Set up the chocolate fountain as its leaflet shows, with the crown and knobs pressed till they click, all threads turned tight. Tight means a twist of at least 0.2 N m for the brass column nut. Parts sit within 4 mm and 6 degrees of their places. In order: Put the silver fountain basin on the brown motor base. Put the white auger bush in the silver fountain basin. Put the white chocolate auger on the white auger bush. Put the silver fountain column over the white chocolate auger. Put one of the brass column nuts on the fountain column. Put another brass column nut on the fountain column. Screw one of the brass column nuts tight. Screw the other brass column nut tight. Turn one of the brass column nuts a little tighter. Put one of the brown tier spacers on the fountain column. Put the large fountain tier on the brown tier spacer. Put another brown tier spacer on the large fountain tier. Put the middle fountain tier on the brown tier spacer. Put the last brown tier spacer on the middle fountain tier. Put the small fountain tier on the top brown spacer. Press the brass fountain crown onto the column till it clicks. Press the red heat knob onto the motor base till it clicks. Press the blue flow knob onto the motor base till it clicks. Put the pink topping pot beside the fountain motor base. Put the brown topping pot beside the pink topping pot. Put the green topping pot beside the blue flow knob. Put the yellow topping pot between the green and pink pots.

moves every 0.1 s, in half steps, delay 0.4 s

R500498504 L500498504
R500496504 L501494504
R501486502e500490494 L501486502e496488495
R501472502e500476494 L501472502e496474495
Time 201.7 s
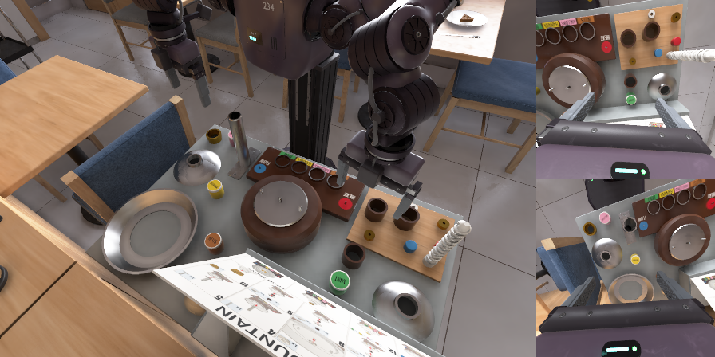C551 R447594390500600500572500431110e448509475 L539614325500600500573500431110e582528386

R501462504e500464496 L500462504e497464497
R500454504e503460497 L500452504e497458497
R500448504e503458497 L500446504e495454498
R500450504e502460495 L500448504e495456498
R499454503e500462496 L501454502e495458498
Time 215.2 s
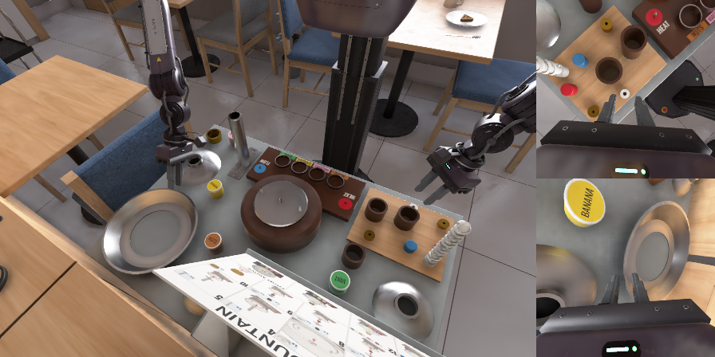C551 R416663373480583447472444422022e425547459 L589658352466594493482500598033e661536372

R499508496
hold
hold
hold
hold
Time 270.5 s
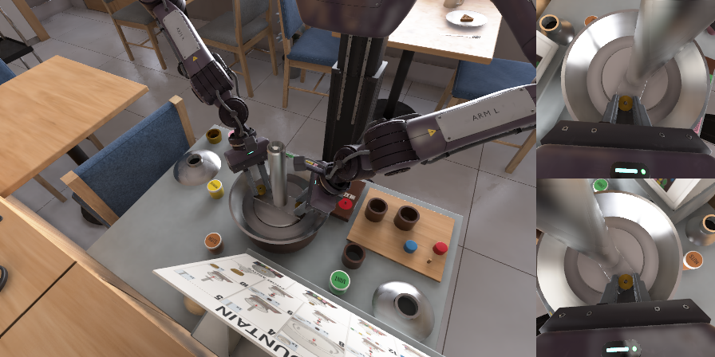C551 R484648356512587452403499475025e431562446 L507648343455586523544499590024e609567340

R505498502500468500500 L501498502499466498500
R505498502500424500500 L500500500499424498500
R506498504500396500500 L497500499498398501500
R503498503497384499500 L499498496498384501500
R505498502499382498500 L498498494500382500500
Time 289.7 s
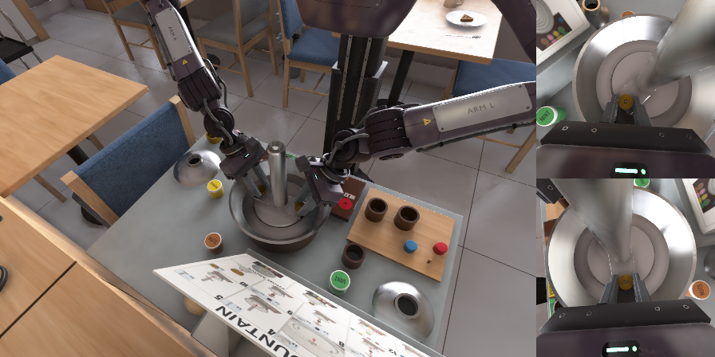C551 R484648356530587461422499438026e430556443 L508649342450587501503500600025e615568342

R503498508497564499500 L503500508499562498500
R505498507497514499500 L503500508499512498500
R508498505499464498500 L500500506500462500500
R506496504499422498500 L501500502500420500500
R505498502499394498500 L499500496499394498500
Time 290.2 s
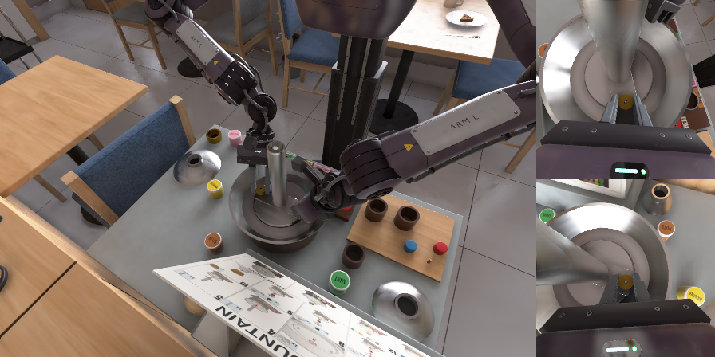C551 R483648356487587452403499524026e436568441 L508649343470586541581500559025e595560335

R504498500500384500500 L498500494500384500500
R505498502500382500500e498458467 L498498494498382501500
R506498504499382498500 L500498494500382500500
R505498507499386498481 L502498495500386500481
R505498507500406500500 L502498499498406501500
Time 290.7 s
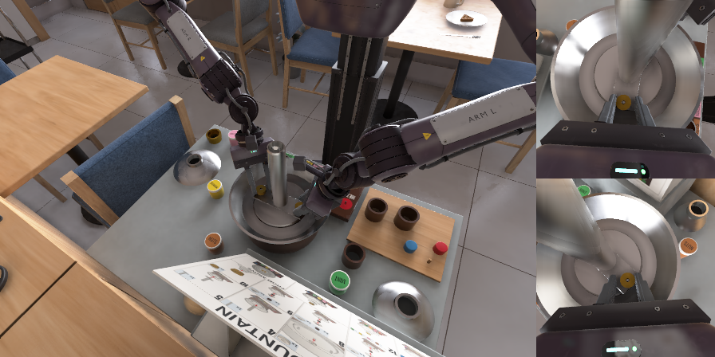C551 R485648357523587456412499453033e430558445 L507649343451587511521500598032e613567341

R504496505500436500500 L502496499498436501500
R502498506502488499500 L501498502498488501500
R503498503500538500500 L500500504500538500500
R503498501500580500500 L500500504500580500500
R501498502502606499500 L498500507500606500500
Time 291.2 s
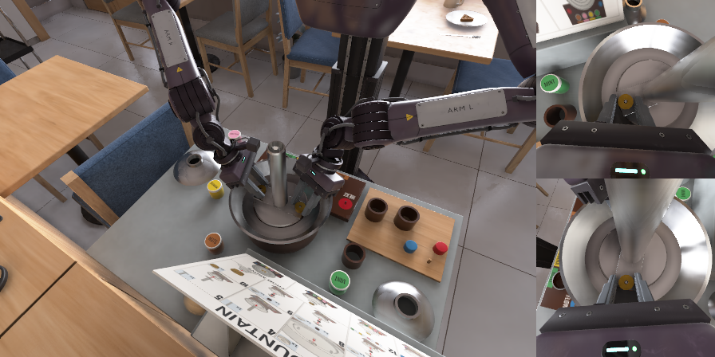C551 R485648357549587491484499401026e435549427 L508649342462587468435500576028e611577346

R501498502499616498500 L501500508500618500500
R499498503499618498500e496534540 L501500508500620500500
R500498504499620498500 L502500510500620500500
R500498506499614498510 L503500509500614500510
R501498508499594498507 L503500509500594500507
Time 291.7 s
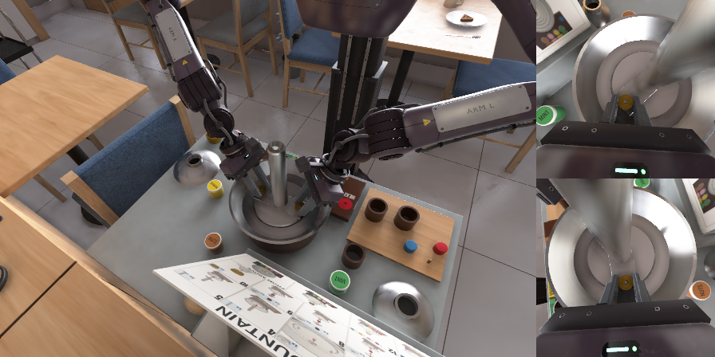C551 R485648356530587461422499437026e430557443 L507649342450587501502500600025e615568342

R503498509499564498500 L503500508500564500500
R505498509499514498500 L503500508498514501500
R507498506499464498500 L500500506498464501500
R505496502499422498500 L500498500500420500500
R505498502499394498500 L499498496500394500500
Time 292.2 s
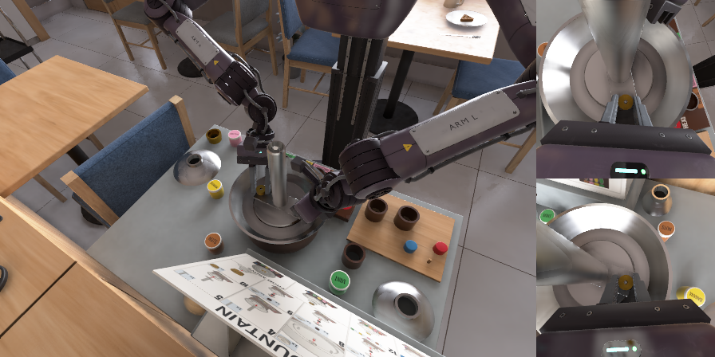C551 R483648356489587451402499519026e434566442 L508649343469586540578499563025e598561336

R506498500497384499500 L498498494500384500500
R505498502500382500500 L500498494500382500500
R506498504500382500500e513458436 L500498494500382500500
R505498507499386498481 L502498495498386501481
R503498508499406498500 L503498497498406501500
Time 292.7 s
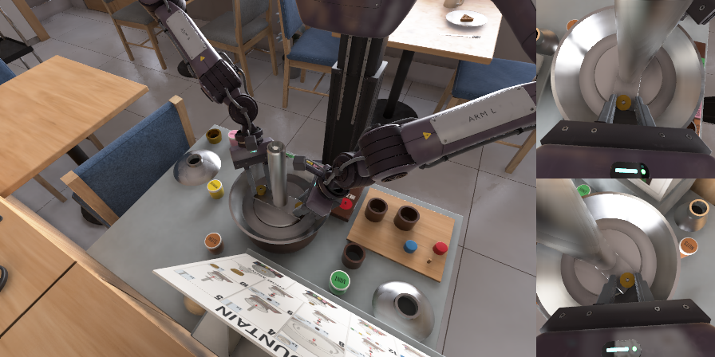C551 R485648357523586456412500453033e430558445 L508649343452587510520500598032e613567341

R504496505500436500500 L502498499498436501500
R503496503500488500500 L501500502498488501500
R503498503500538500500 L500500506500538500500
R503498501500580500500 L500500506500580500500
R501498502500606500500 L500500506500608500500
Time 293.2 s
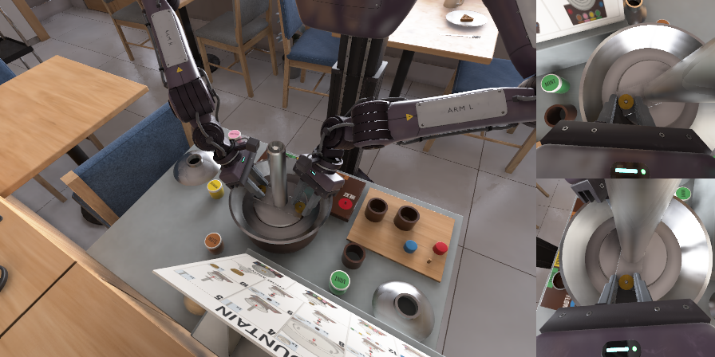C551 R485649357549586489480499402025e434550430 L508649342461587469438500578032e612576345

R501498502500616500500 L501500508500618500500
R500498504499618498500 L502500510499620498500
R500498504499618498500 L503500509499620498500
R500498506499614498510 L505500509500614500510
R501498508499594498509 L505500509500594500507
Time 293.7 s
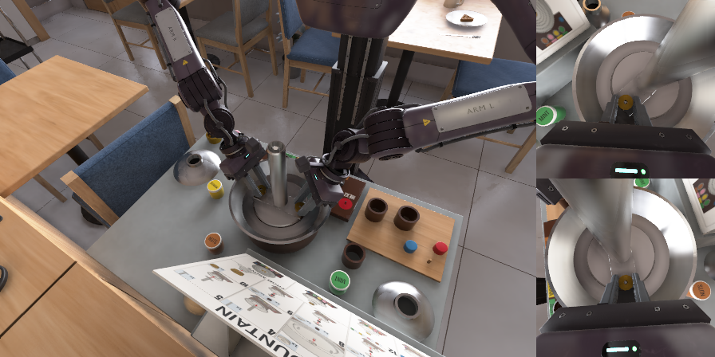C551 R485649356534587464429499429024e431554440 L507649342450586496491500600025e616570343

R503498509499566498500 L505500507500564500500
R505498509499514498500 L502500506500512500500
R504496505497464499500 L501500504497462499500
R505498502500422500500 L500498500497420499500
R506498500500394500500 L497498497500394500500
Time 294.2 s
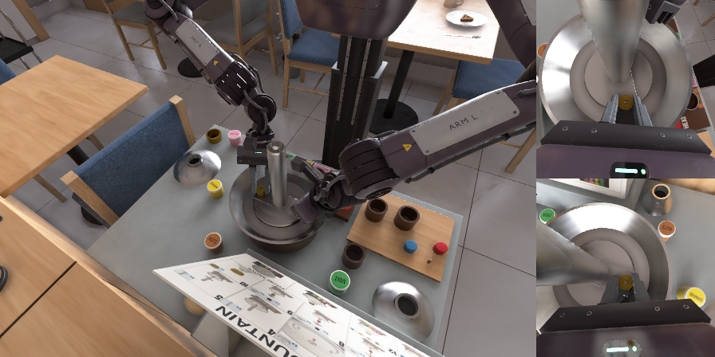C551 R483649356490587451402499519027e434566442 L508649343469586540578500562025e599561336

R504498500499384498500e483450500 L500500494500384500500
R506498504499382498500 L500498494500382500500
R506498504499382498500 L500498494499382503500
R505498507499386498481 L502498495499386503481
R505496507500406500500 L503498497500406500500
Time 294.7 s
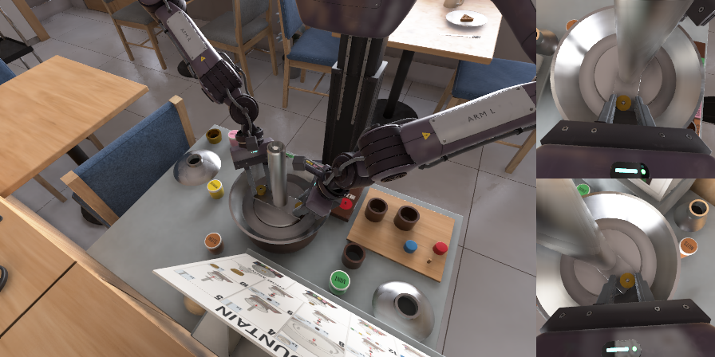C551 R485649357518587454407499462033e431560445 L508649343453587516531500595032e609565339

R504496505500432500500 L502498499500432500500
R501498504500464500500 L501498502498464501500
hold
L503498501
hold
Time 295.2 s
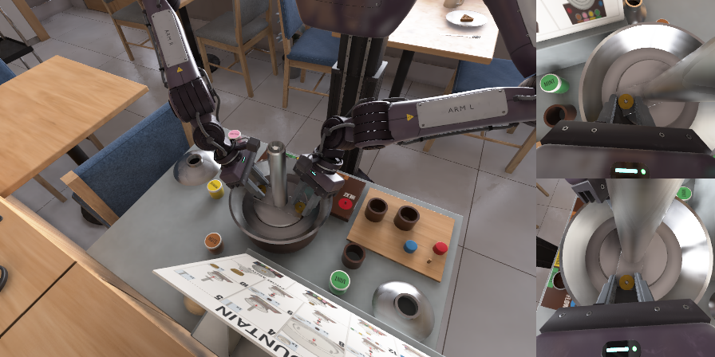C551 R485648357549587489480499402027e434550430 L508649342461587470438499578032e612575345

hold
hold
R503498503500524500500 L501498502499524498500
R503498503500552500500 L501498504499552498500
R503500501500582500500 L500498504500582500500
R503500501500604500500 L500498506500604500500
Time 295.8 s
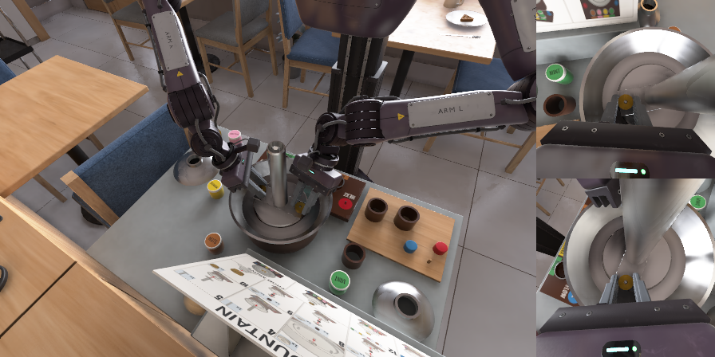C551 R485648357550586495490499400026e437548425 L508649342464586465430499572025e610578347

R501500502499616498500e483534564 L501498508500616500500
R500500504499618498500 L501500508500618500500
R500500504501618497500 L502500510500618500500
R500500506501614497510 L503500509498614501510
R501498508499594498507 L505498509498594501507
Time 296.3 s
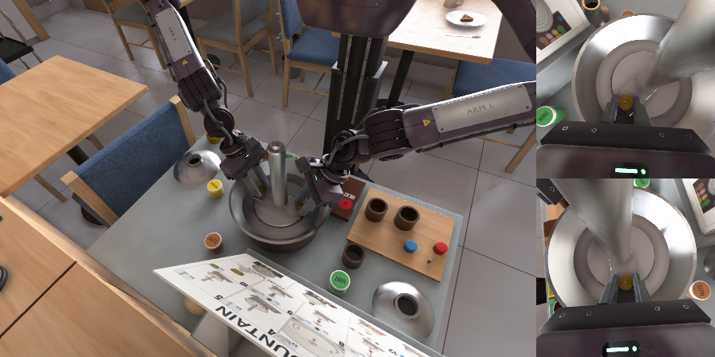C551 R485648356534587464429499429026e431554440 L507649342450587496491500600025e615570343

R503498509499564498500 L505498507500564500500
R505498509499512498500 L502498506500512500500
R507498506499462498500 L500496504497462499500
R504498500500422500500 L500498500497420499500
R504498500500396500500 L497500497500394500500
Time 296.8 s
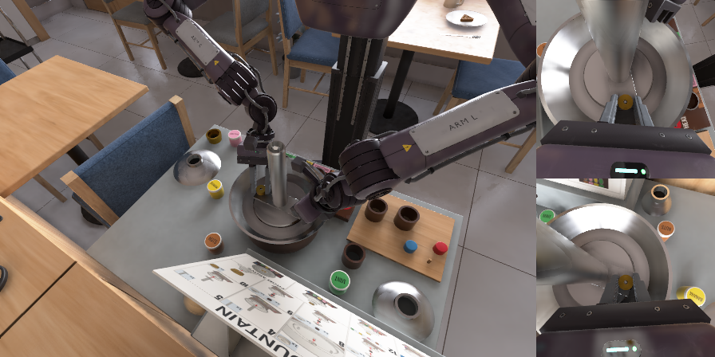C551 R483649356489586451402499520026e434565442 L508649343469586540578500562035e598561336

R504498500499384498500 L498500494500384500500
R505498502499382498500 L500498494498382501500
R507498506500382500500 L500498496499382503500
R505498507500386500481 L502498495501386502481
R505496507502406499500 L503498497500406500500
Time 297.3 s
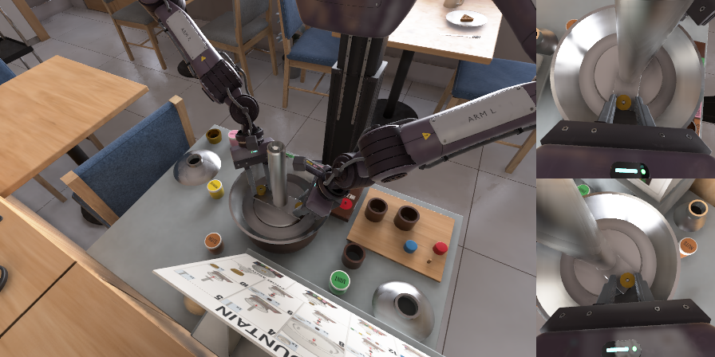C551 R485649357523587456412499453033e430557445 L508649343452587510521500598032e613567340

R504496505501436497500 L504498499498436501500
R503498503499488498500 L501498502498488501500
R504498505500538500500 L501498502500538500500
R503500503501580502500e470524564 L500500504500580500500
R503500501500604500500 L498500507499606498500
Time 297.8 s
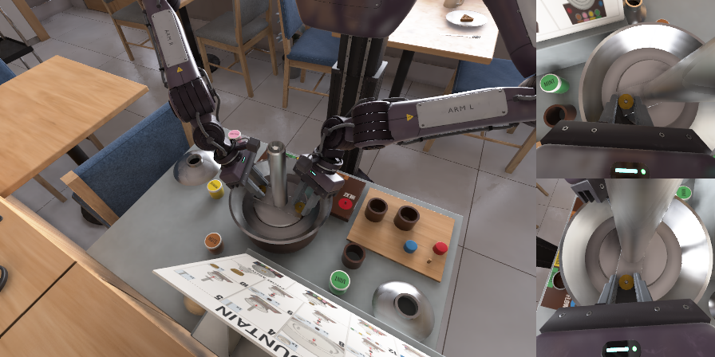C551 R485648357549587489480500402026e434550430 L508649342461587470438499579026e612575345

R503498501499612498500 L500500506500612500500
R501498504499606498500 L501498508498606501500
R502498506499584498500 L501498508498584501500
R502498506499560498500 L501498508500558500500
R505498507499532498500 L502498506500532500500
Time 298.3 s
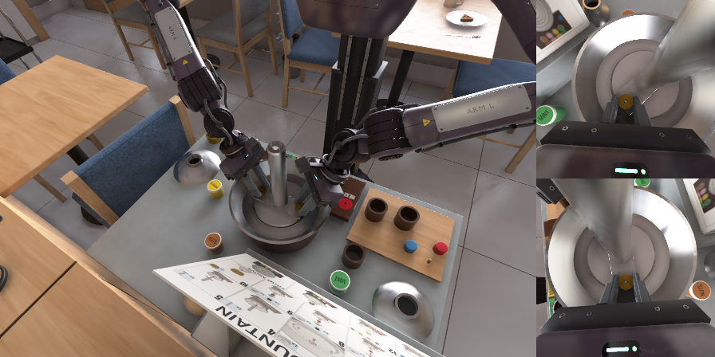C551 R484649356531587461423499436026e430555443 L508649342450587501501499600025e615568342

hold
R505498509499502498500 L502498506
R505498509499502498500
hold
R505498509499504498500 L502498506500504500500
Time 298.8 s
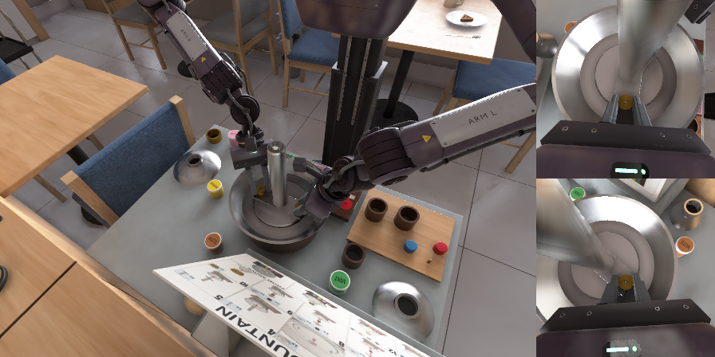C551 R484649356510587451403499478025e431560445 L508649343455587523546500589024e609564338

R505498507499520498500 L502498506500520500500
R505498507502536499500 L503498508500538500500
R505498507502536499500 L503498508500538500500
R505498509499526498500 L503498508500528500500
R505498509499514498500 L503498508500516500500
hold
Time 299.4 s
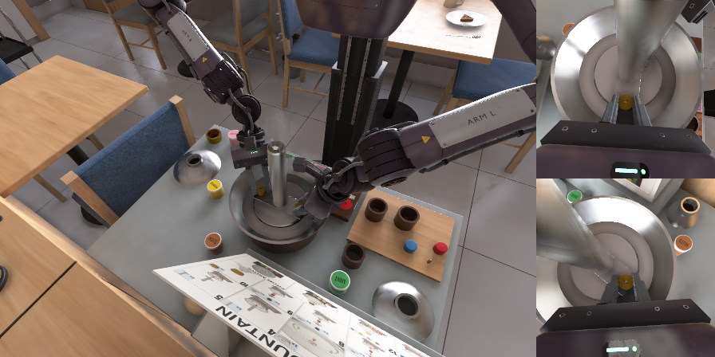C551 R484649356505586450401499488025e432562444 L508649343458586527554500584024e605563337

hold
R505498509499520498500 L505498507500524500500
R505498509499538498500 L505498507500542500500
R505498509500538500500e521522475 L505498507499540498500
R505498509500528500500e518516479 L505498507499532498500
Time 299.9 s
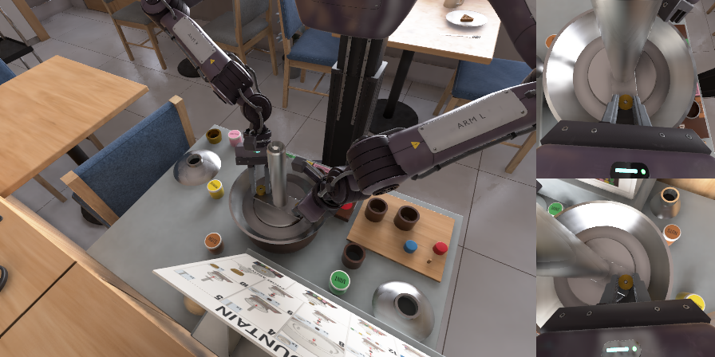C551 R483649356497586450400499504025e433564443 L508649343462586533566500575024e602562337

L505498507500520500500
R507498506499506498500
hold
hold
R507498506502502499510 L503500508498506501514
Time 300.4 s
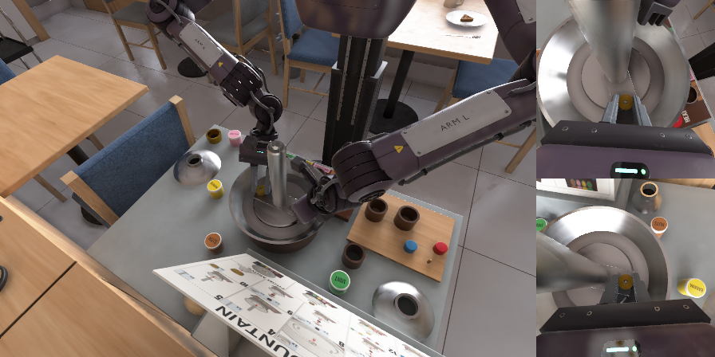C551 R483649356485586452404499528025e436568439 L508649343471586541582500557024e594560335

R507498506502500499508 L503502508
R507498506499480498500
R508498505499452498500
R508498505500418500500 L502502506500504500500
R505498502500394500500 L503496497
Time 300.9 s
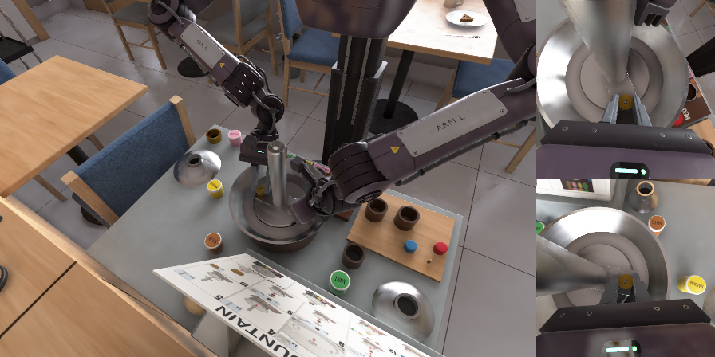C551 R483649356484586452405499530025e436568439 L508649343472587542583500556024e593560335

R506498500499384498500 L512480485501496502500
R507498502499380498500 L528462473503488503528
R508498505500380500500 L555448471509478507500
R507496508500386500481 L577446472512466510500
R507494508500406500500 L588458472514458514500
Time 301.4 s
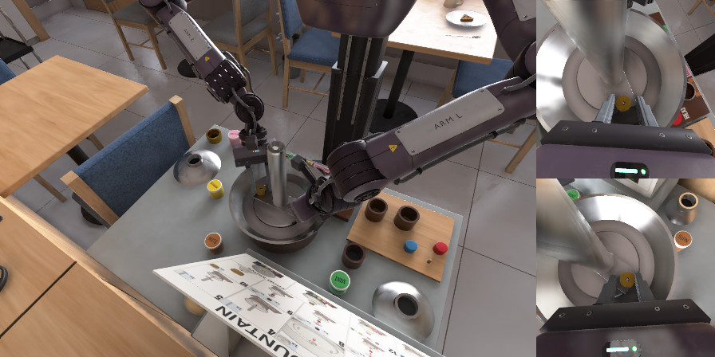C551 R484649357512587452403499474033e431559445 L508649344473586543584499554038e592560335

R504494505499436498500 L586478468513456517500
R501498504500488500500 L573512456513454519500
R499500503500538500500 L558542444513452519500
R496502501500578500500e470522564 L544566441509454518500
R495502504502604499500 L531576446506458517500
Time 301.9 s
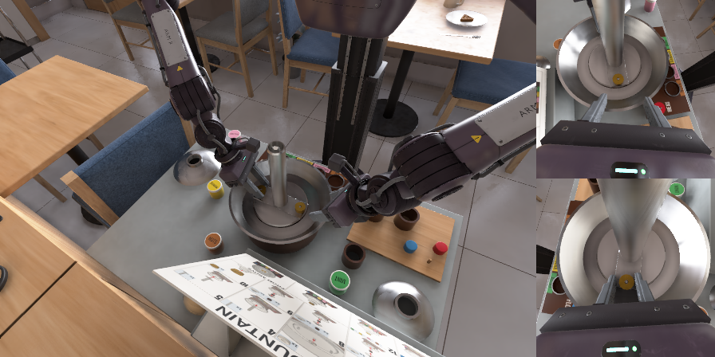C551 R485649357548587487474499403033e434550430 L523638335457580541568500573066e618556338

R494500507502612499500 L518570463503470514500
R495500508501606497500 L505556483501482508500
R497500510501586497500 L499532496500490504500
R500500511501562497500
R500500513502536499500
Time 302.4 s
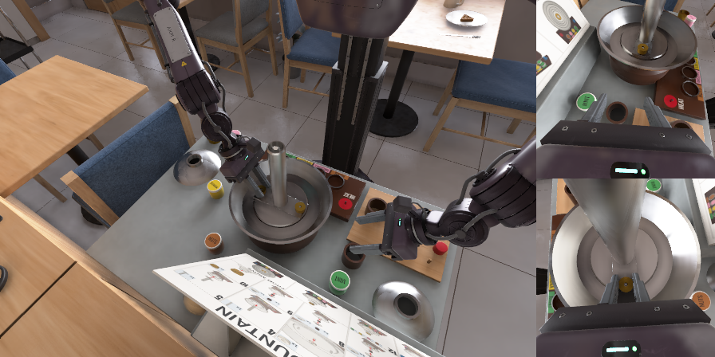C551 R485648356535587464430499428024e430555442 L539652319428566522529499596066e635562348

R502500516502516499500 L498498505
hold
hold
hold
hold
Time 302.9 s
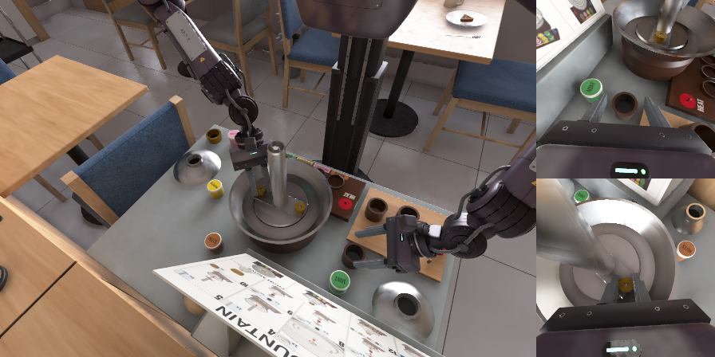C551 R484648355512586450403499476025e431560445 L539658317425564518523500597066e634564349

L500496504
L498494505
hold
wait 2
R502502516503522501500
R502502516503540501500
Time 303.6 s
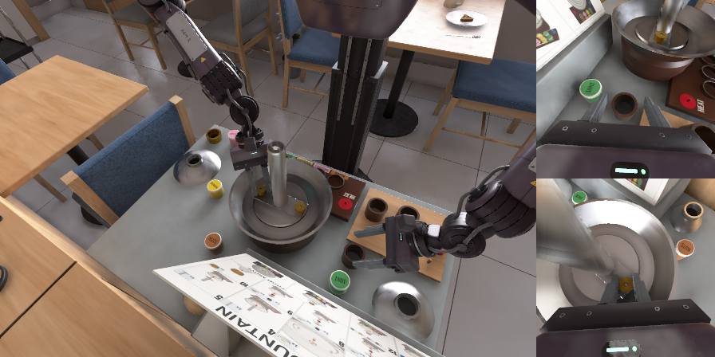C551 R484648355511586450403499477025e431560445 L539658317425564518523500597066e634564349

R502502518502540499500
R503502520504530499500
R504502522504518499500
R506502523 L500496506
hold
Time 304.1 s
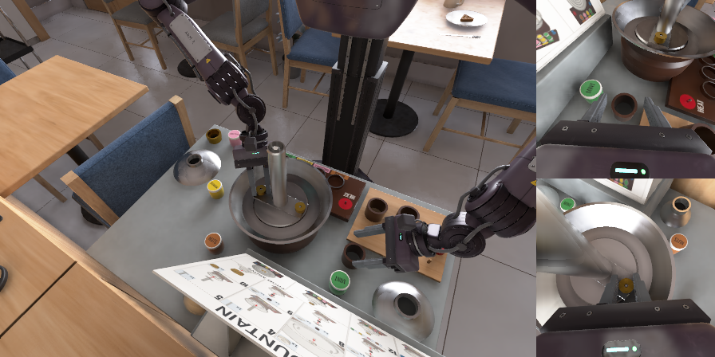C551 R484648354501585448400499496026e432562444 L539658317425564518523500597066e634564349

hold
R507504525506500498513 L495514504
R507506525 L489534506499500498500
L488540507
L491534505498500501473
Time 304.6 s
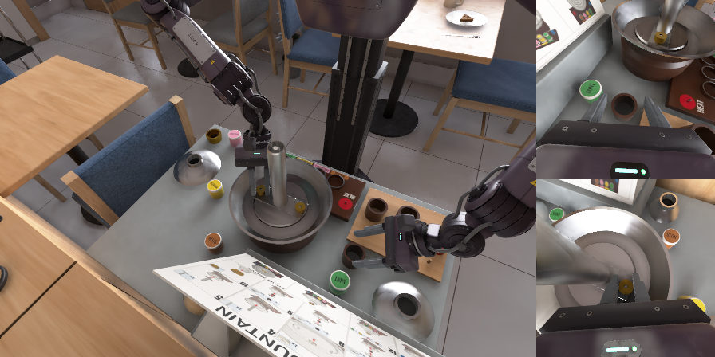C551 R483648354497585448400499504024e433563443 L539658318425564518523500597066e634564349

L495522504
R499498503 L498512501
R496484512
R488466530
R470460547498502501500
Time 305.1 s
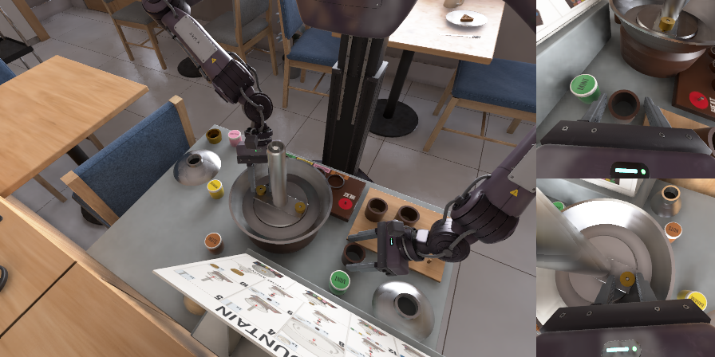C551 R484649357498586449400500504037e433564444 L537666319425564518524500597066e629569349

R452462560496506501531
R436466568492512501500
R426472572487516500500
R418484573485522501500
R410496574484526502500
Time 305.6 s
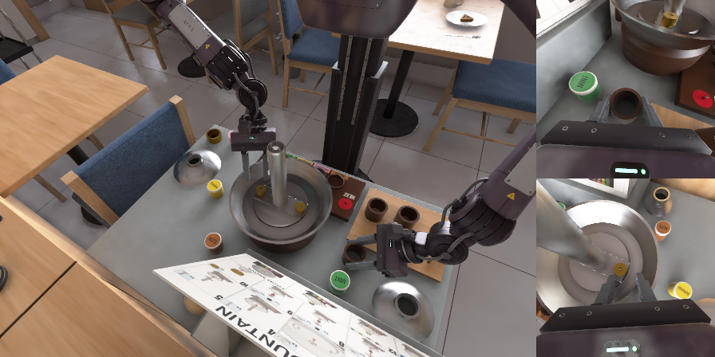C551 R478641366496586449400499506037e428558455 L537668318425564518524500597050e628570349

R407514573482526504500
R404526569481528507500
R403536566479528508500
R405544561481526507500
R409550555483524506500
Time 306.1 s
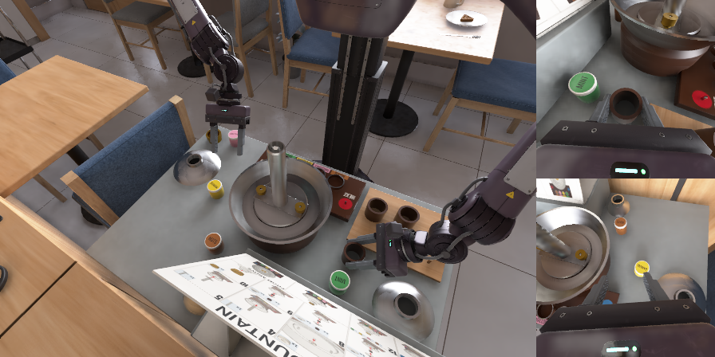C551 R458638384485579441403500525068e427551482 L536667318425564518524500597050e628570349

R419554547486522507500e498518488
R443552530489516506500
R466544511493508505500
R489528504498504501500
hold
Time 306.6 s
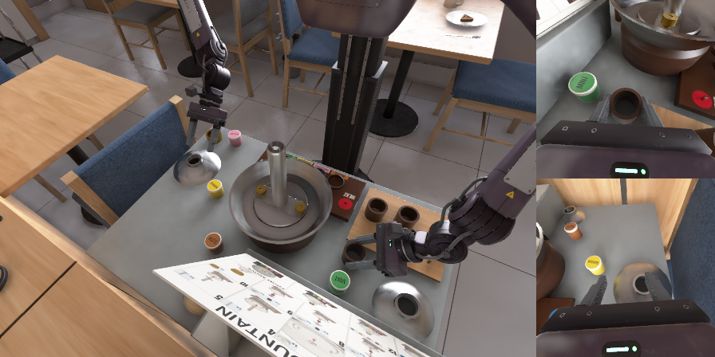C551 R431652403463567435413500549068e431549494 L536667318425564518524500597050e628570348

hold
hold
R500498500
hold
L502500499
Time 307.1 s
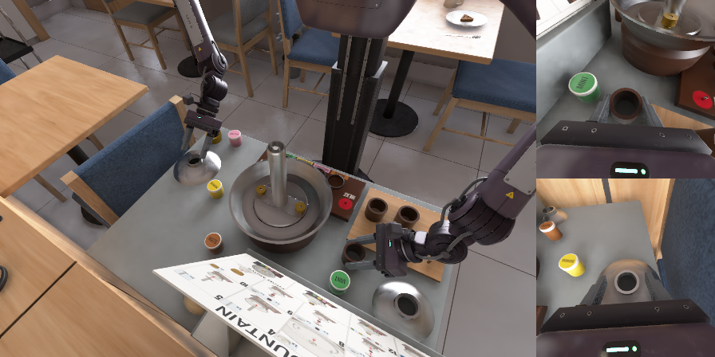C551 R427658404460564435415500552068e430553491 L536667318425564518524500597050e628570348

hold
hold
hold
L498474505500502500500
L495446510
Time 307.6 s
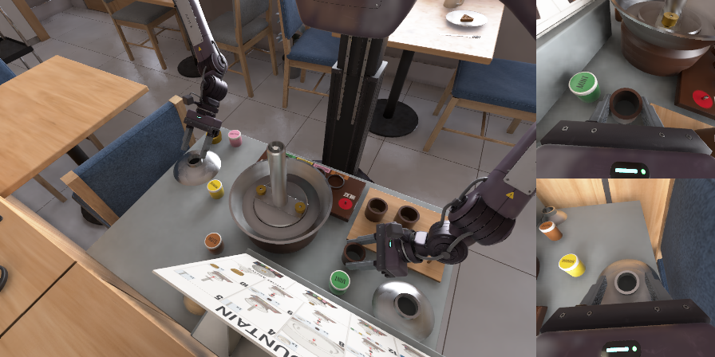C551 R426658404460564435415500552068e430553491 L536668318425564518523500597050e628570348

L490416519500506500500
L483396528500510500500
L480388533500514500500
L481386535500516500500
L481386535500518500500
L480388533500518500500
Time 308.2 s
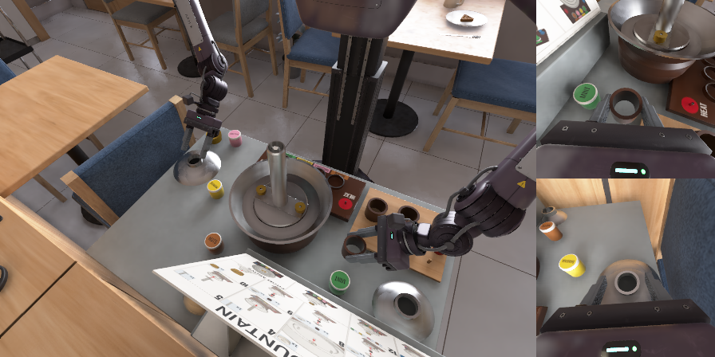C551 R426658404460564435415500552068e430553491 L535654321426564520527500596050e634562348

L476388534502518499500
L471388536503518501500
L465390538501518502500
L459394539500518500500
L449402540500518500500e456482467
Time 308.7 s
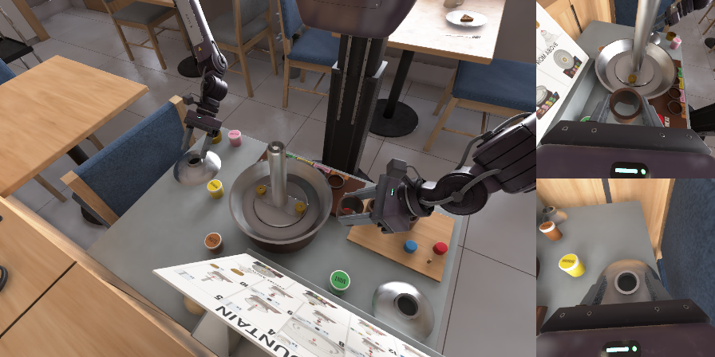C551 R426658404460564435415500552068e430553491 L530626329430565529539501592050e638553348

L437410542500516500500
L422430544500512500500
L415450542500510500500
L416468537501508502500
L423484533
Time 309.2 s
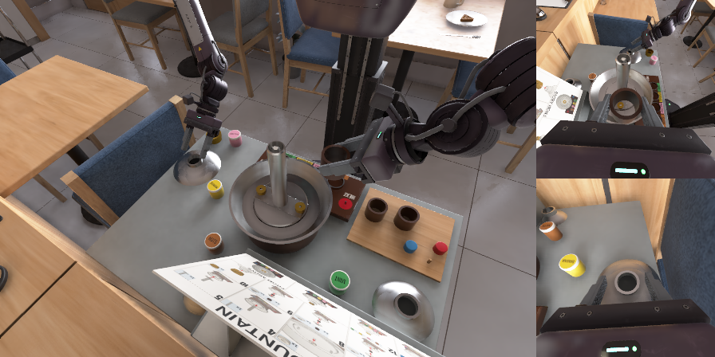C551 R426658404460564435415500552068e430553491 L519597339436565541554500584050e633548343

L449508523
L477522513
L495516504
L503506501
hold
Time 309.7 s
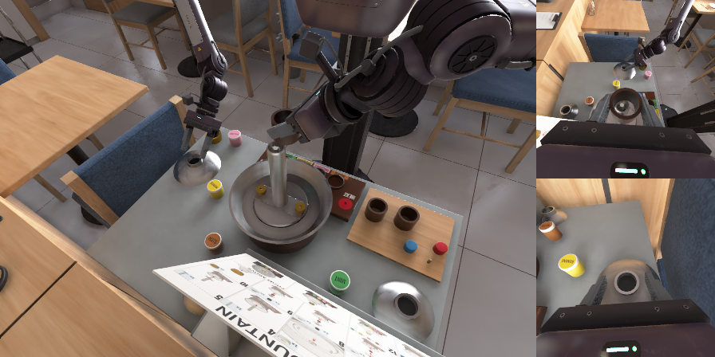C551 R426658404460564435415500552068e430553491 L497585350440565547561500579050e613548335

hold
R496512495 L501516502
R492526490498500501500 L501532504
R494530489 L503536501
R497526492500500500471 L504536500
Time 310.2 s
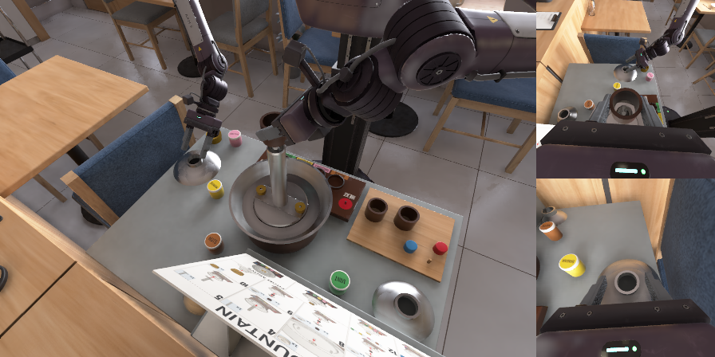C551 R426658404460564435415500552068e430553491 L494589352439564546561500579050e610550334

R499516498 L503538503
R503508501 L503542503
L503556501
L503572501
R501500502 L503582501
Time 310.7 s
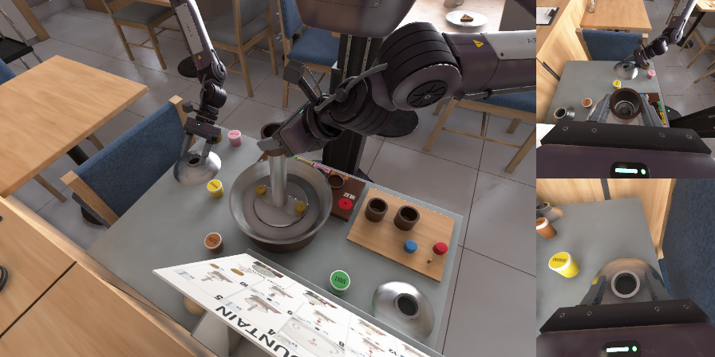C551 R424665402460564434415500552068e430558486 L493598352439564546561500579050e610553335

L502586499
L502586499
L503586501
L503582503
L503576501
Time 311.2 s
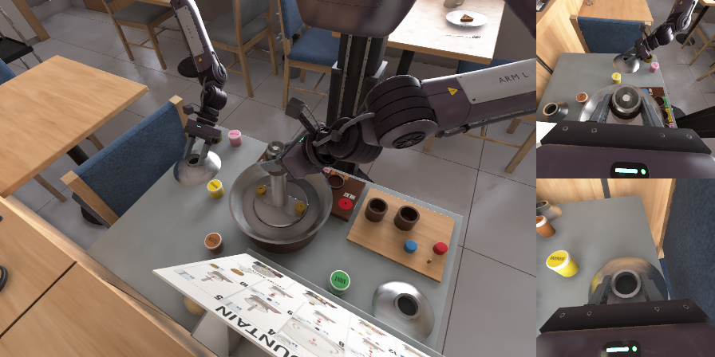C551 R425665402460564434415500552051e430558486 L493616352439564547561500579050e608560337

L503560501
L503542501
L503532501
L503524501
L503514501
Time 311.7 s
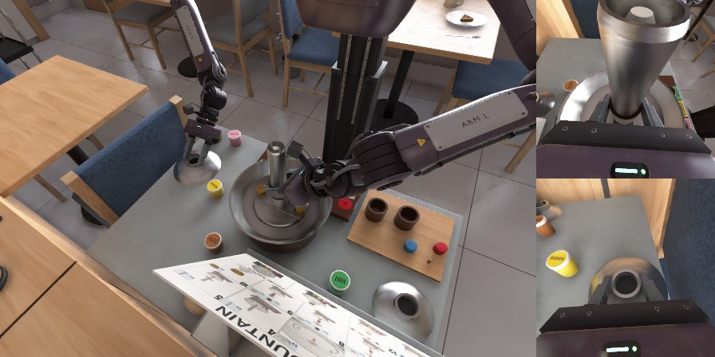C551 R425665402460564434415500552051e430558486 L493639352439564547561500579050e604568339

hold
hold
R502470499 L503502501499500498514
R502438499501498502500
R505400496498488501500 L503500501
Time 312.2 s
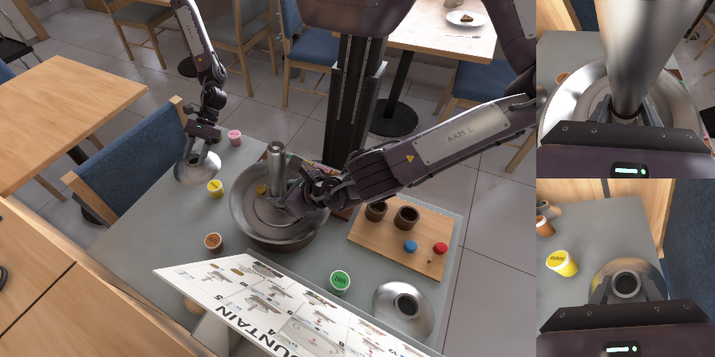C551 R425665402460564434415500552051e430558486 L493645352439564547561500579050e603570340

R511378496498476501500
R519368489498466501500
R528368483500458500500 L506498500
R537370478500452500500 L522494485500498500500
R545374473498446501500e538464552 L542488470500494500500
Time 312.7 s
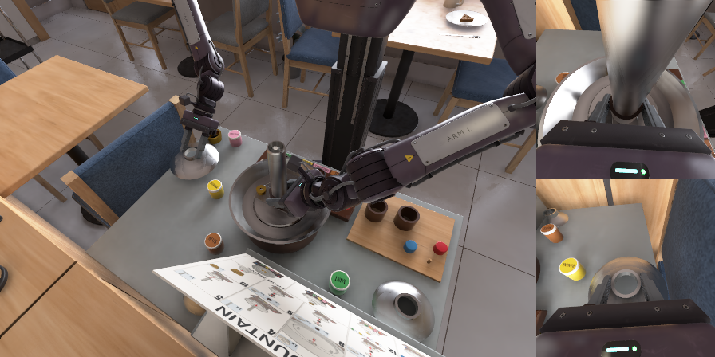C551 R425653402462564433413500549051e430550493 L493645352440565547561500579060e603570340

R558382466498442501500e526486529 L563480456500488500500
R568388460500442500500 L579472449500482500503
R579400454500440500500 L592466443497476499500
R587408447500440500500 L598464442497472499500
R593420440500442500500 L605462449499470498500
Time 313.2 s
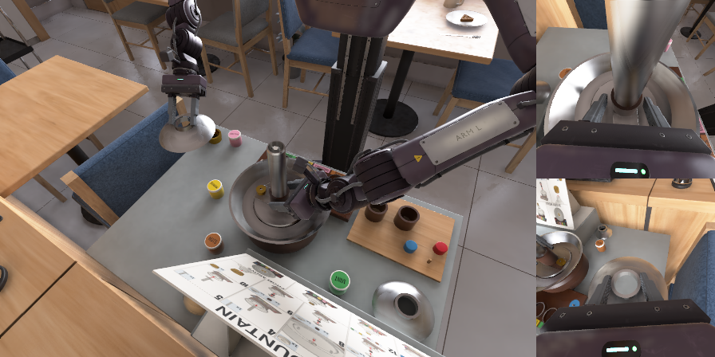C551 R434616396496564423400500505051e442531514 L499644347438565544558500581064e611567340

R596430437497444499500 L608464458499468496500
R601442433497448499500e445528386 L611476472499466496500
R604456430500452500500e452524364 L614494490501466497500
R605472425500458500500e466516357 L613516507501466497500
R604488423498466501500 L610538521499466496500
